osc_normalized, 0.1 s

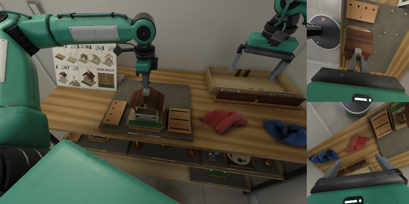R 624 -99 314, 1 0 -100, 0 100 0, 110. L 499 250 234, 0 0 -100, 95 31 0, 12. Camera 128 36 574, 62 30 -72, 44 -90 0

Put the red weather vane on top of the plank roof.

[0.000, 0.000, 0.000, 0.000, 0.000, 0.000, -1.00, 0.000, 0.001, -0.013, 0.003, -0.005, 0.000, 1.00]
